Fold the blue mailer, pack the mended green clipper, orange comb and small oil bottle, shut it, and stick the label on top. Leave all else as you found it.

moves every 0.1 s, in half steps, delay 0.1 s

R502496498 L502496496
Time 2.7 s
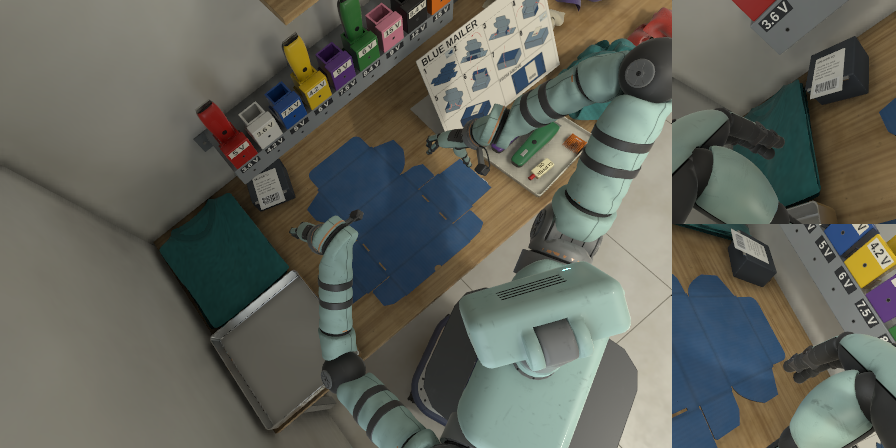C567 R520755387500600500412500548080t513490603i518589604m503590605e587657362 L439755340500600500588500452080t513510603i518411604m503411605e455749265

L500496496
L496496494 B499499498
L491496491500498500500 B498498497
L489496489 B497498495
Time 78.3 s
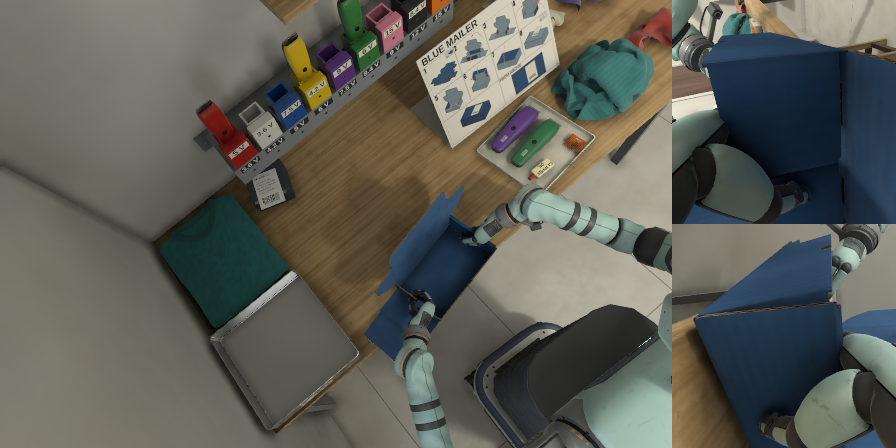C567 R531807354451582531432487427004t511531603i516547603m504549604e632786332 L491806313456560567423514437000t514465604i517456605m505456604e510785201

R502512498
R502514498
R502514498t503523489i501489495
R502518498t504525487i501488494
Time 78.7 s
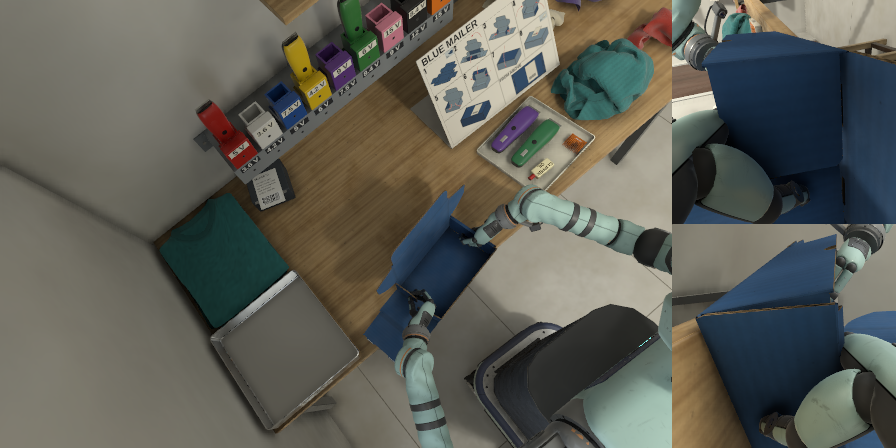C567 R531809355451581531433487427004t511531603i516547604m503549604e632787332 L491806314456560567423513437000t514465604i517456605m505456604e510785201

R500524498
Rt506525488i500487494m500493497
R500522500
R500522500
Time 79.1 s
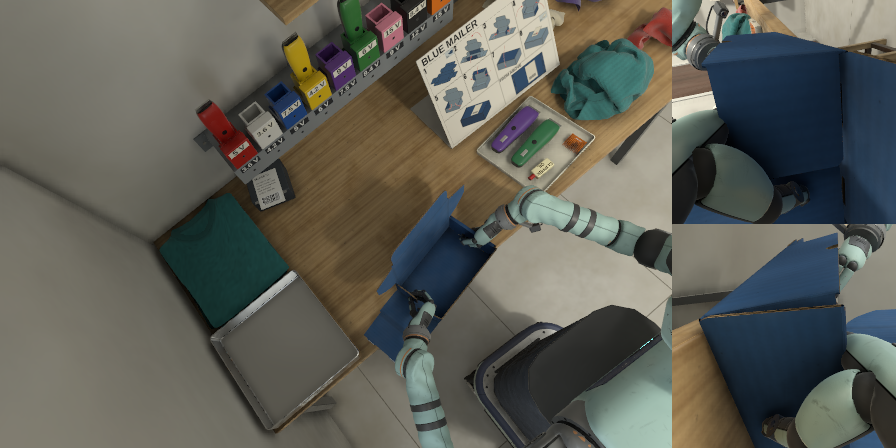C567 R531810354451582530432486428004t509531603i517547603m503549604e632787332 L491806313456560567423513437000t514466604i517456605m505456604e510785201

hold
hold
hold
R500506500
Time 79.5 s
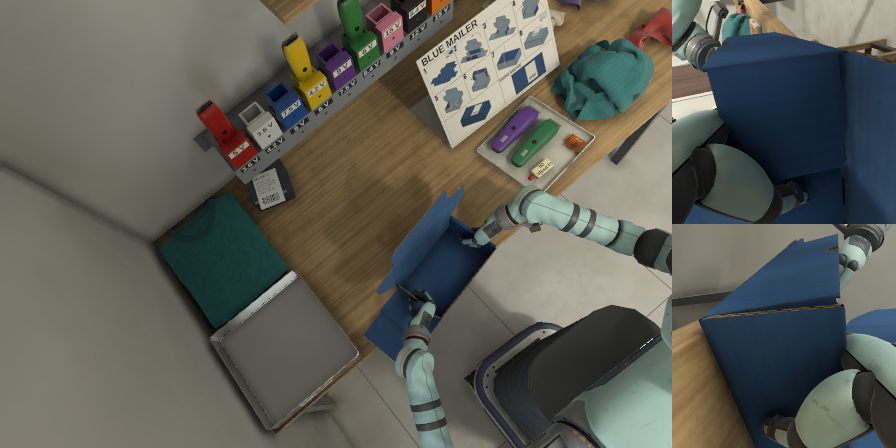C567 R531810354451582530432486428003t509531603i517547603m503549604e632787332 L491806313456560567423513437000t514465604i517456605m505456604e510785201

R500494498e501506492 L498506502498502498500
R499492486502504504500 L490506499498508498500
R498494474502510504500 L479506494498512500500
R495494468500512504500 L475504490500514500500
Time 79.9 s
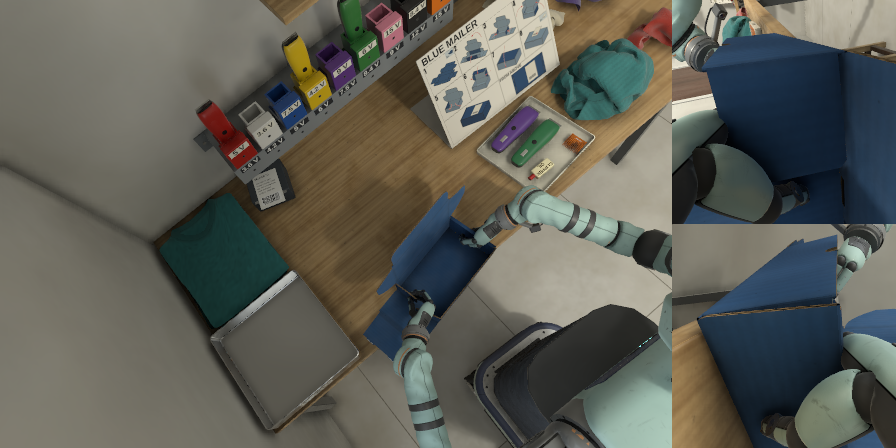C567 R531809354452582531431487429004t510531603i517547604m503549604e632788330 L491806313458560568422513439000t514465604i517456605m505456604e508784201

R495496466500514502500e508510477 L475504490500514498500
R495496466500514502500e511506489 L477506490498514498500
R497496468500512502500e512504495 L479504492498514498500
R498496480 L488504497
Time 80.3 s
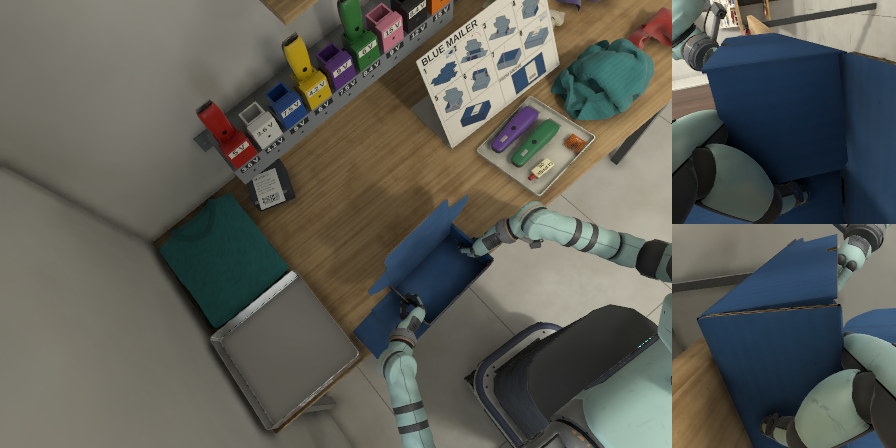C567 R530809347455582537424487437004t510531603i517547604m503549604e633790326 L486806311465560572416513447000t514465604i517456605m505456604e501779200

L496504500500504500500i498518490m499511494
R502498498
L500504500t506474486m499510495
Rt504522490i499489495m501494497 Li497517491m501506497
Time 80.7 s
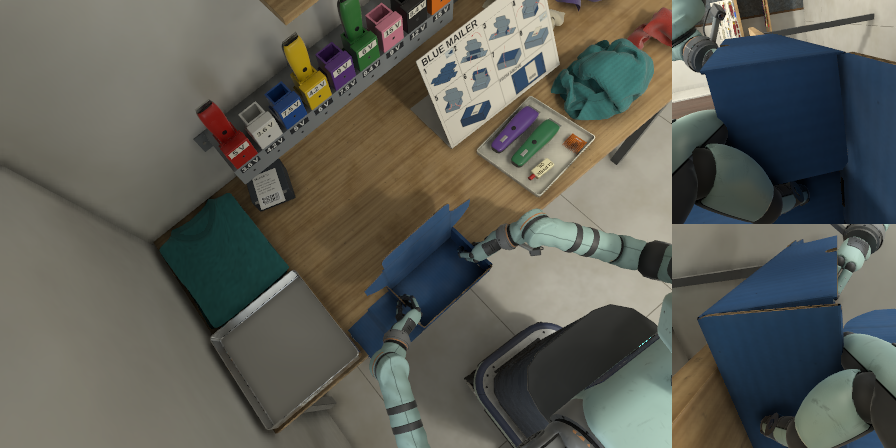C567 R530809345457582538422487439004t510532603i517547604m503549604e634791325 L484806311468560573414513451000t514465604i519456605m503456604e500778200

Rt503515494i500493497m501496498 Li497516492m502504498
Rt502510497i500496499m500498499
Rt501504499i501498500m500499500 Lm502507497
Rt500500499i500500499m499500500 Li497518491m501509496
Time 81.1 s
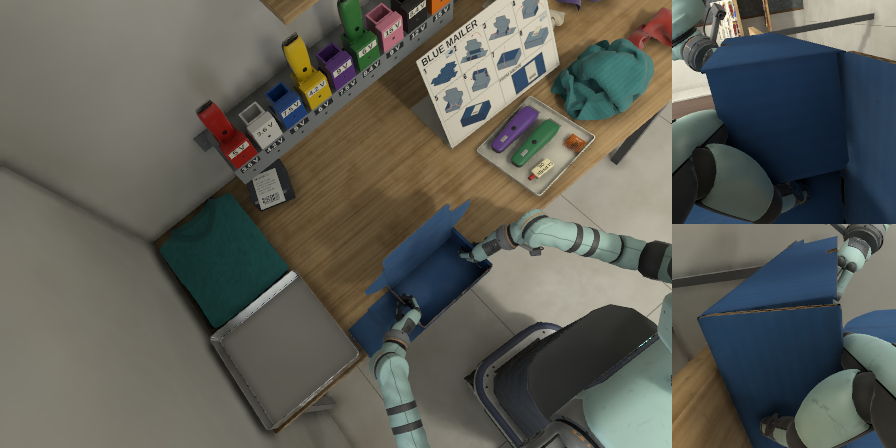C567 R530809345457582538422487439005t511531603i517548604m503549604e634791325 L484806311467560573414513451000t514464603i519455605m503455605e500778200

Rt500500499i500501500m500501500
Rt500500499m500501500 Lt505476487m501510495
Ri500501500 Li498519490m501509495
Rt500498500i500503500m500504500
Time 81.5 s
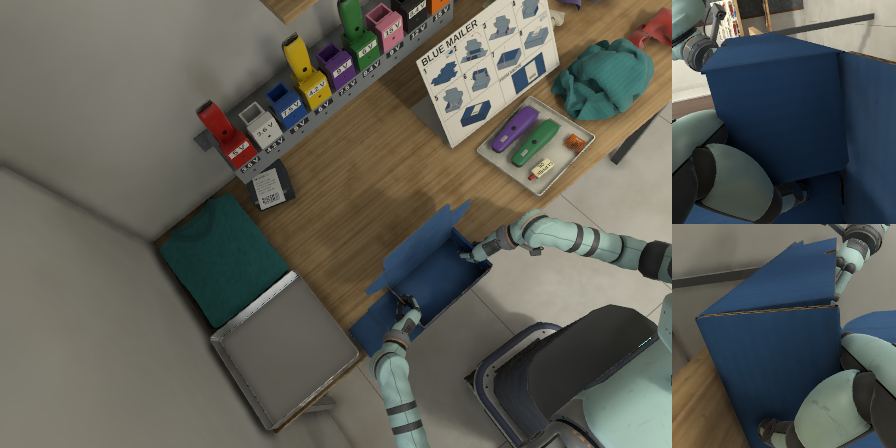C567 R530809345456581538422487439009t510528603i518549604m503551605e634791325 L484806311467560573414513451000t514464603i518455605m504455605e500778200

R502494498t500497500i500504500 Li498520490m500510494
R504486498t500497500 Lm501509495
R506466496t501494501i500505501m500504500 Lm501508496
R505444494500498500500t502495501i500504501m500504500
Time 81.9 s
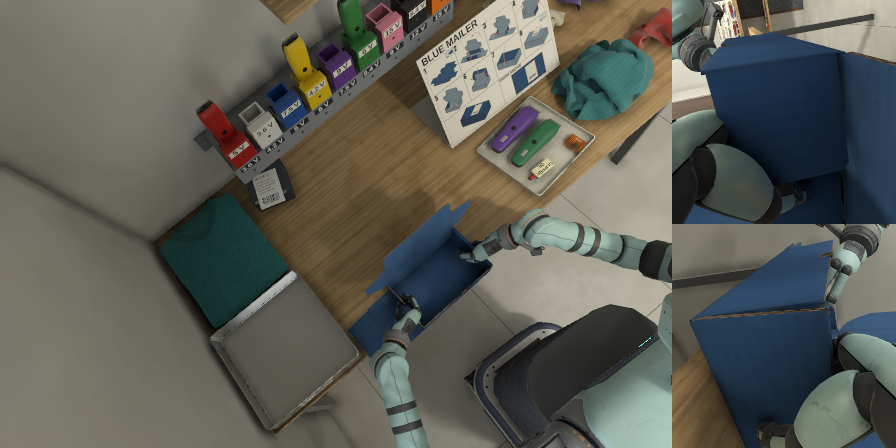C567 R530807344456581538422487439015t510526603i518553604m503554605e634790326 L484806311468560573414513451000t514465603i518455605m502455605e500778200

R507424493t502494501i500505500m500505500
R509414491498500500500i500504501
R507438487488516495500t501494501i500506501m500505501
R505472484475532488500t500497500i500504500m500503500
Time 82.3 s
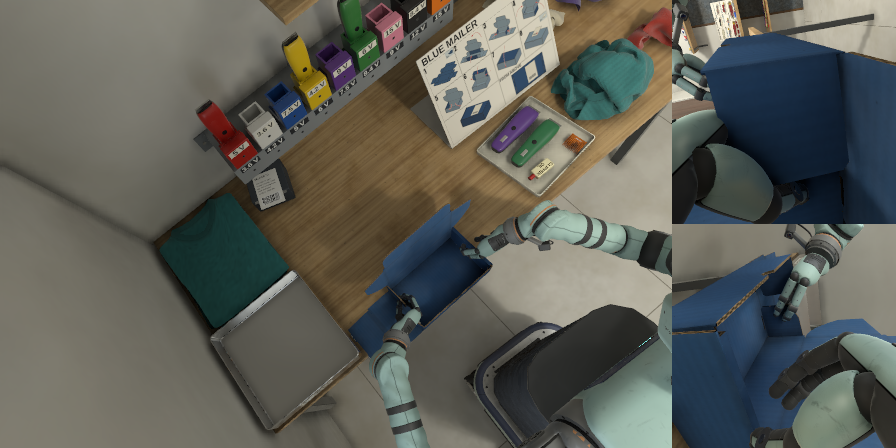C567 R532791343457582537421486440026t512520604i518559605m503559605e633788331 L484806311468560573414513451000t514465603i518455606m501455605e500778200

R504490480469542485500t500493500i500507499m500506500e478498498
R502492476467546485500t500499500i500501500m500501500e481488514
R500492474467548485500t500494500i500506500m500506500e477484518 Lt504476487
R500494472467546485500t500497500i500502500m500502500e476480524
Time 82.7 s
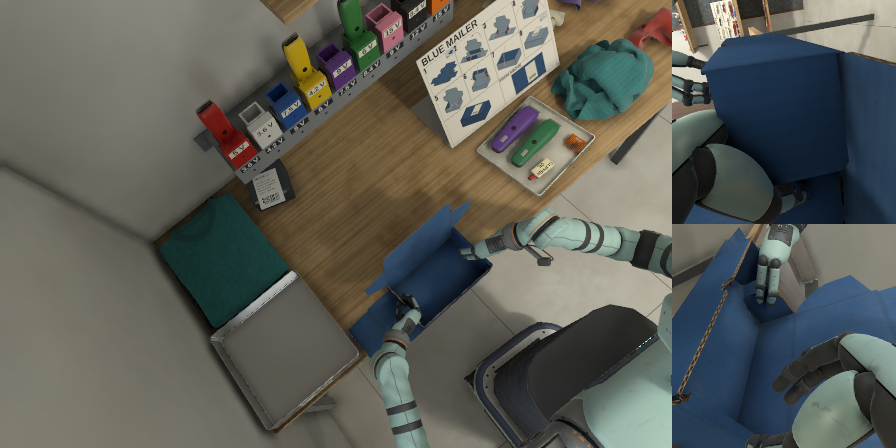C567 R533789338477594527405485472036t512515604i518564605m503564605e628787331 L484806311468560573414513451000t514465603i518455606m501455605e500778200

R498494470465546485500t500492500i500508500m500508500e474476526
R497494468465548485500t500498500i500502500m500502500e470476521
R497494468467548485500t501494500i500506500m500506500e467476519
R496496470467546485500t501498500i500501500m500502500e467474519
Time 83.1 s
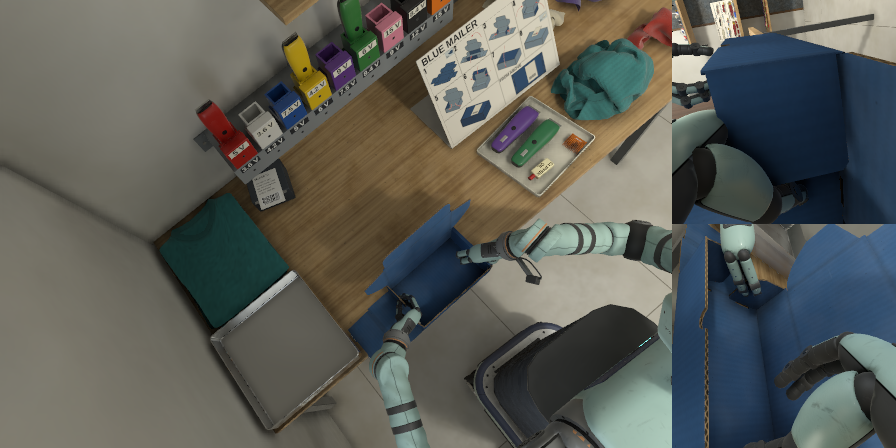C567 R532789330496600507401495510047t512510604i518569605m503569605e622782336 L484806311468560573414513451000t513465603i518455606m501455605e500778200

R494496474465546485500t500493500i500507500m501507500e468470523
R494496478465546485500t500498500i500502500m501502500e472468524
R497498482467548485500t500493500i500506500m500506500e474464528
R495500486469546485500t500498500i500502500m500502500e477474516
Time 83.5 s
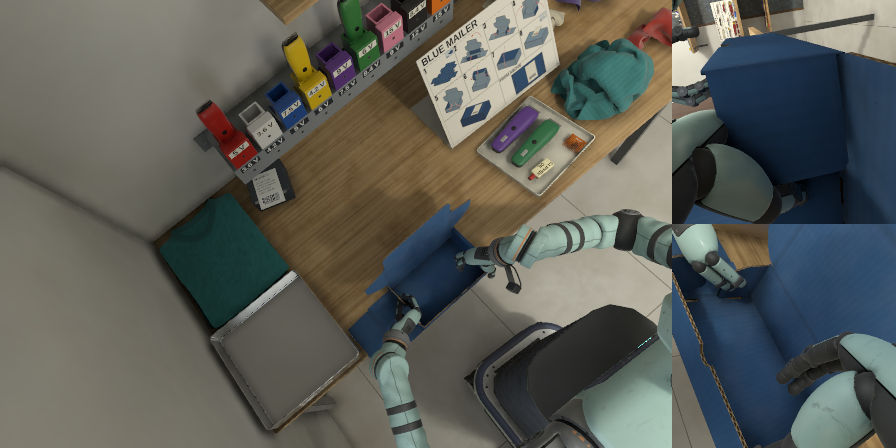C567 R531789324506598481410513542057t513505604i518574605m504574605e615776340 L484806311468560573414513451000t513465603i518455606m501455605e500778200

R493516493475534488500t500493500i500507500m500507500e486492499
R492534497483520493500t500492500i500508500m500508500e500498500
R492560503e510506501 Lt504477488m502509495
R493578507e515518491
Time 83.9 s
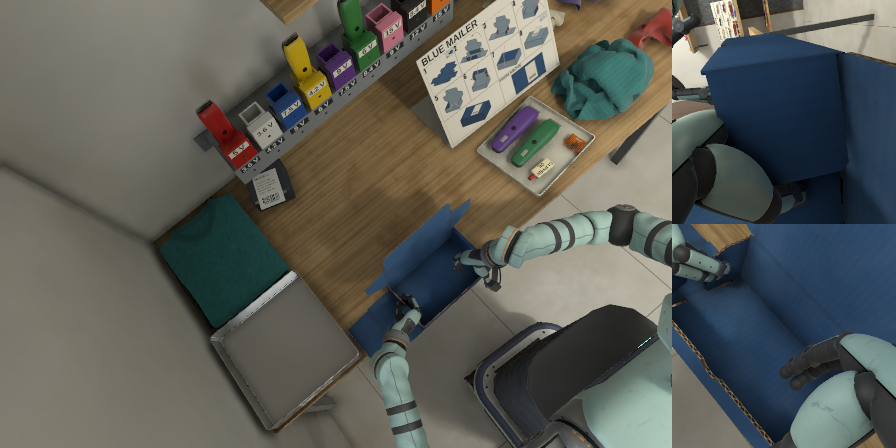C567 R529794322507593464423528558073t513497605i518583606m504582605e612772342 L484806311468560573414513451000t513465603i518455606m501455605e500778200

R496570504
R500550500
R502536498
R502526500
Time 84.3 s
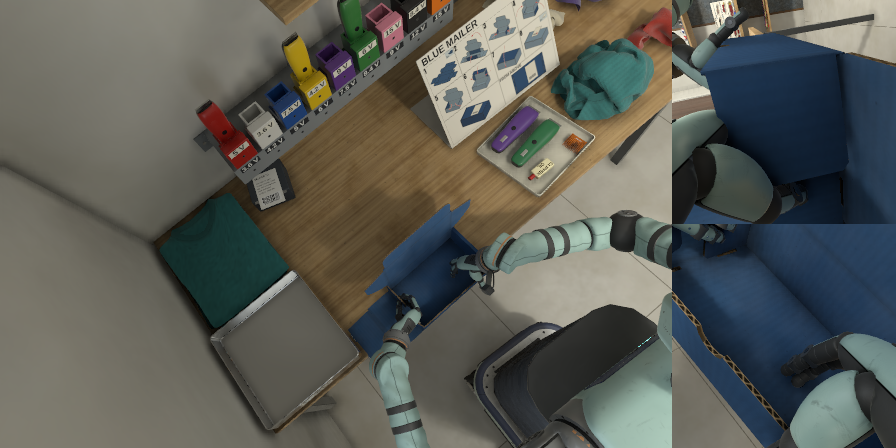C567 R528809323507593464423528558078t513494604i518584605m503584605e615776340 L484806311468560573414513451000t513465603i518455605m501455605e500778200

hold
R504516500
Rt499503501m499502502
hold
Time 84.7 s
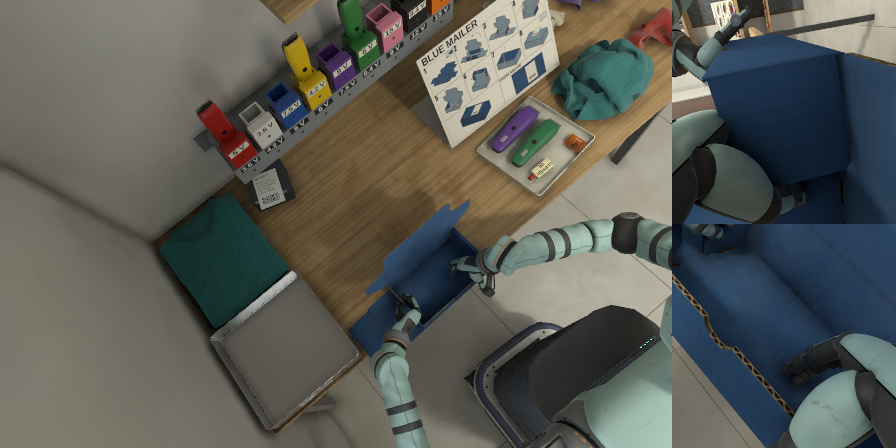C567 R528810323506594466423526558079t513492604i518584605m504583604e615777339 L484806311468560573414513451000t513465603i518456605m501455605e500778201

Rt499504501 L500498502500500500500
Rm498503502
Rt499504501 Lt503476488i498520489m503509495
Rt499503501m498504502
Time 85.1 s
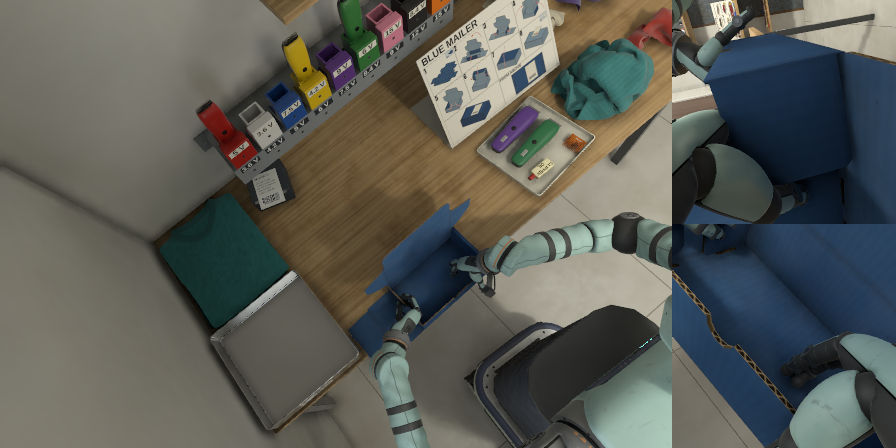C567 R528809323505594466423525558077t513494604i518584605m504582604e616777339 L484806311468560573414513451000t513465603i518456605m501455605e500778201

R504514500t499503501m498505502 Lt502480490i498517491
Lt501491497i500507497m500504498
Rm498505502 Lt501500500i500499500m498500500
Rt499504501 Lt500501500i500499500m498499500
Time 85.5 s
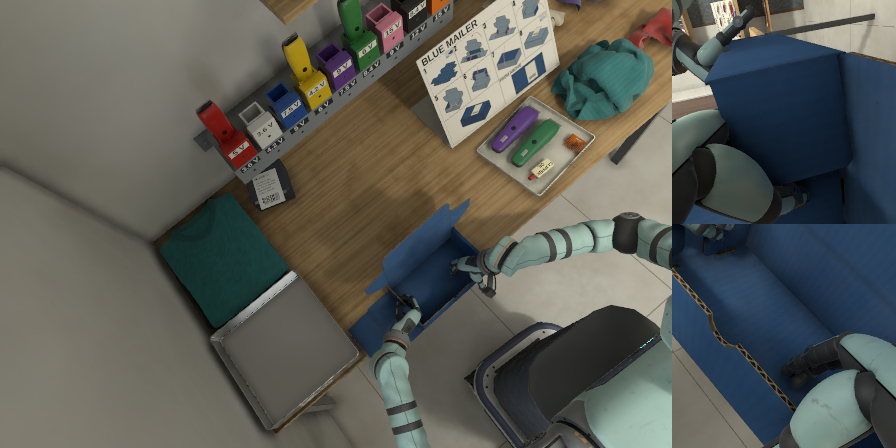C567 R528809323505594466423525558077t513494605i518584605m504583605e616777339 L484806311468560573414513451000t513466604i518455605m503455605e500778201

Rm498506501 Lt500501500i500498500m499498500
Lt500502500i500498500m499498500
Lt500504500i500495500m499495500
Lt500507500i499494500m500494500
Rt500503500m497507501 Lt500505500m501495500
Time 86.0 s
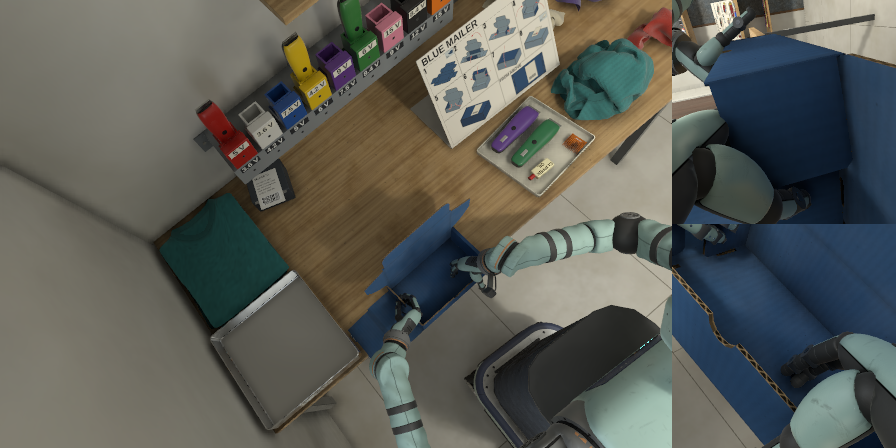C567 R528809323505594467423524558077t512495605i518584605m504583605e616777339 L484806311468560573414513451004t513469604i518452606m501452605e500778201

Lm502497500
hold
Rt500500499m497508500 L500496500t500504500i500496500m501496500
Rt500499500m497509500 L502492500498500498500t500502501i500498500m501498500
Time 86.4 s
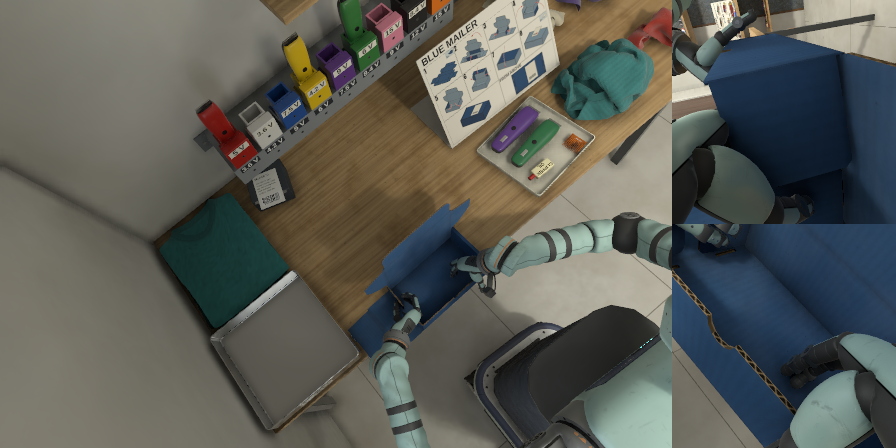C567 R528809323505594467423524558073t513497605i518584605m504582606e616777339 L484806311468560573414513451014t513474604i517447606m503447605e500778201

Rt500498500 L504474500489494493500t500505501i500495500m501495500
Rm497510500 L506450498481490486500t500502500i500499500m500499500
Rt500499500m497511500 L508426497472486480500t500505500i500496500m500496500
Rt500499500 L508414497466482475500t500501500i501500500m500499500
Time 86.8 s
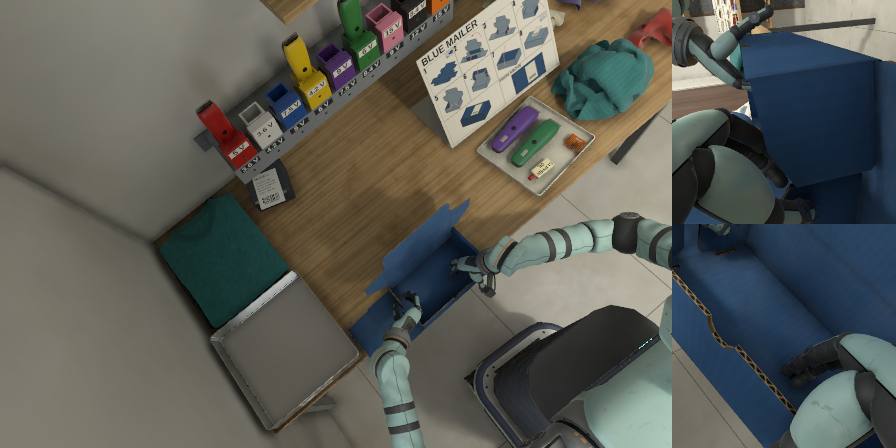C567 R528809323505594466422525558076t512495604i518584605m504582605e616777339 L485801310469567567417514447022t513478605i517443606m503443605e495773200

Rm497511500 L506438496475474466500t500504500i500497500m500497500
L503476494489468461500t500501500i500499500m500499500e497490492
Rm497512500 L501496492497464458500t500503500i500497500m500498500
L499498492499462460500t500501500i500499500m500499500
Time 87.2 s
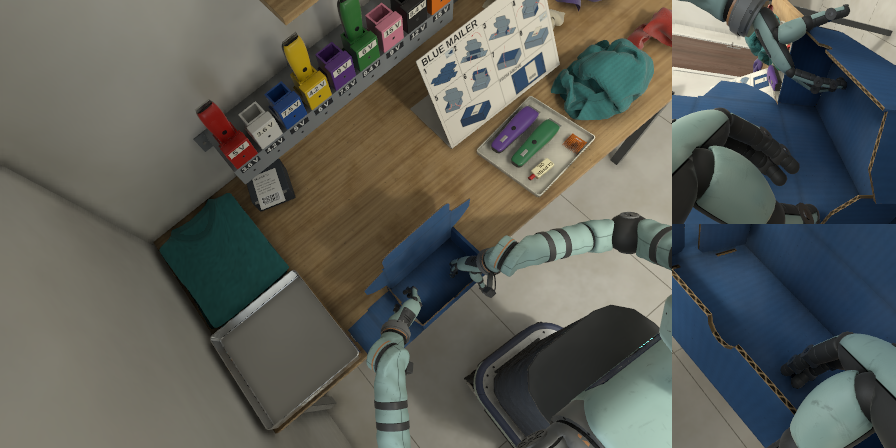C567 R528809323505594466422525558078t512493604i518584605m504583605e616777339 L486789308476584548432522429027t512481605i518441606m503441605e486762200

Rm497512500 L495500490499462460500t500502500i500498500m500498500
Rm497513500 L493502491501464460500t500501500i500499500m500499500
Rt500501501 L491502491501464460500t500502500i500498500m500498500
L489502489499462460500t500501500i500499500m500499500
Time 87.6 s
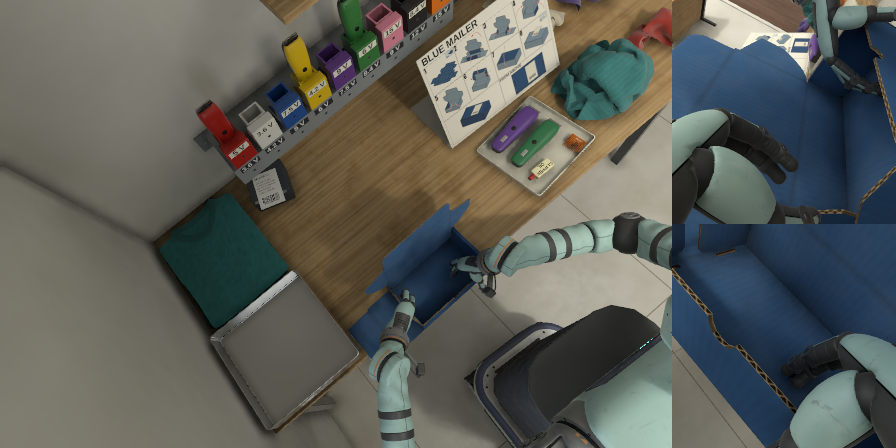C567 R528809323505594466422525558078t512493604i518584605m504583605e616777339 L486790305491590543464537414030t512482605i518439606m503439605e489764196

Rm497513499 L489504487499462460500t500502500i500499500m500499500
Rt501503501m497513499 L487504485499464460500m500499500
Ri500498500m499504500 L483506485499464460500i500499500e527520484
Rm500501500 L483506483499464460500e529522486
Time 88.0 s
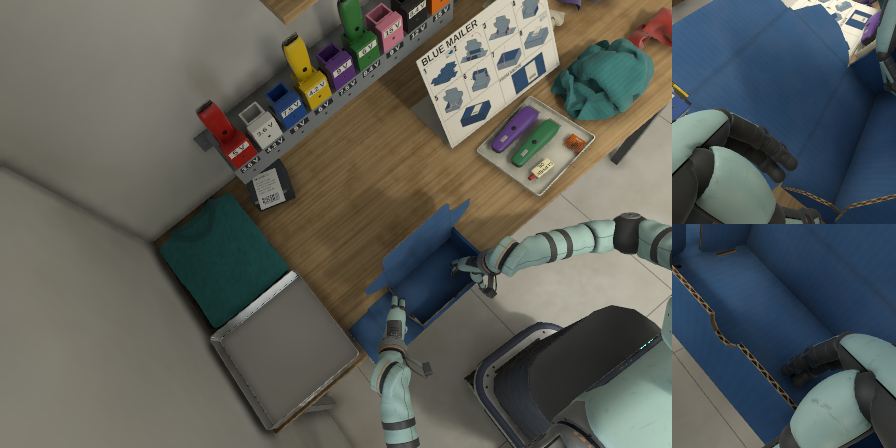C567 R528809323504594466422524558078t513494605i518584605m503584605e616777339 L484790302507590542502542409033t512484605i518438606m503438605e494767192

Rm500500501 L482506481499464460500t501501500i500499500m500499500
Rt499501500m500500501 L482508479499462460500
Rt499501500i500501500 L482510477497462462500t500501500i500499500m500499500
Rm499501501 L484510475497464462500t500501500m500499500
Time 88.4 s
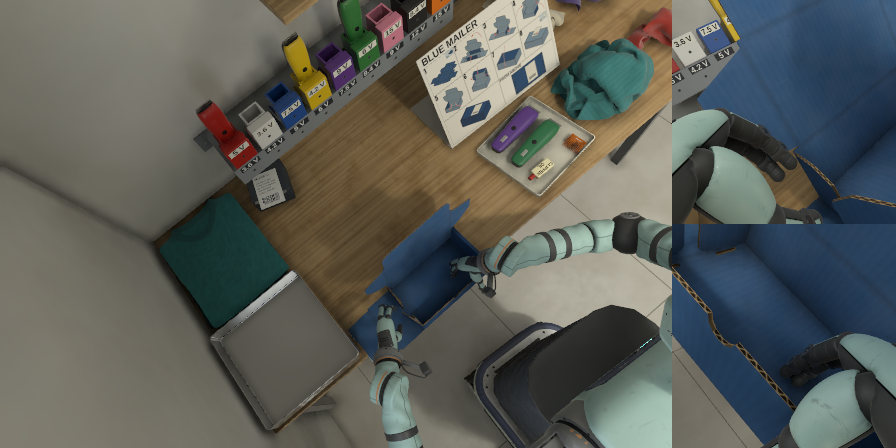C567 R528810323505594466423525558077t514493604i518582605m504583604e616777339 L480792297522586546540535415035t513484605i518437606m503437605e500771188

Rt499500500 L484508473499464460500t500502500i500498500m500499500
L484510471499462460500t500501500i500499500
L485510469499462462500t500502500i500499500m500499500
L485512465499464462500t500501500m500499500e535512483
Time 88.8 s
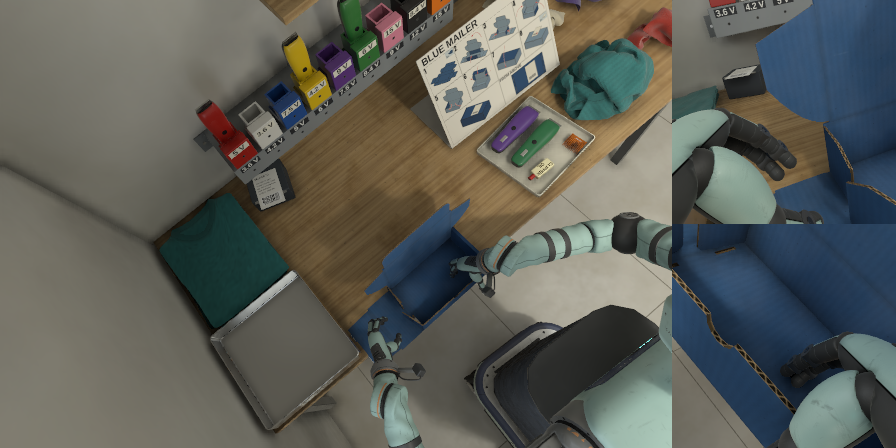C567 R528810323505594466423525558079t513491604i518583605m504582604e616777339 L477794291534578553570517430037t513486605i518436606m503436605e506773185

Ri500501500 L490518447509472459500e543500464
L494526422521482460500e553486443
L500536400529488461500e571488440
L505546389531490463500e587504459
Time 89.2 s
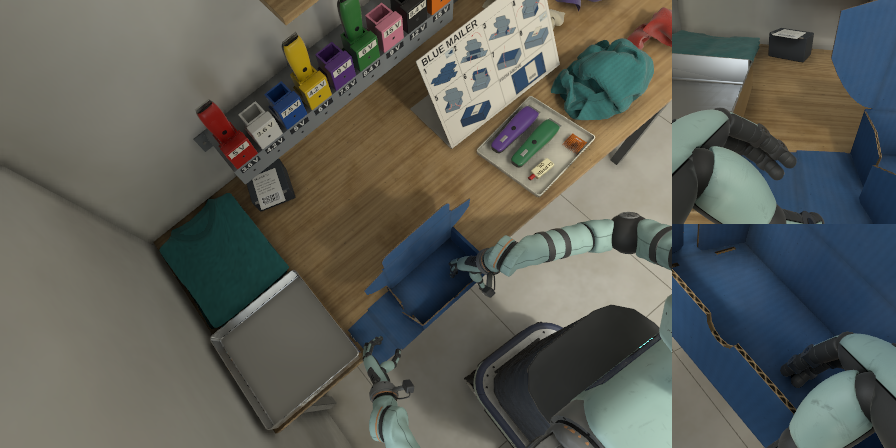C567 R528810323505594466423525558080t513491604i518584605m504582604e616777339 L474798279543562566585497447039t513486605i518435606m503435605e515773177

L507558417526492472500e578526492
L509566461517496485500e550536520
L509562491507500493500e526532528
L506548503e512524525
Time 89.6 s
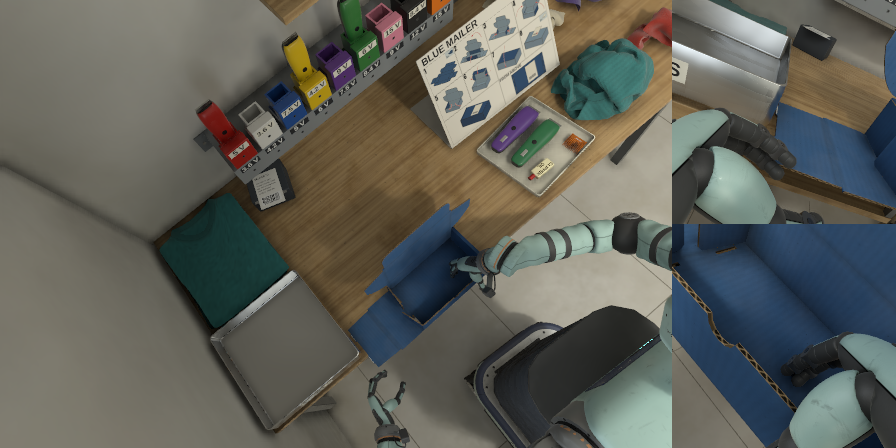C567 R528810323505594466423525558079t513491604i518584605m504583604e616777339 L476810262549538578586489451039t513486605i518435606m503435605e531777174

L499530514
L492512527
L485502539
L478500548
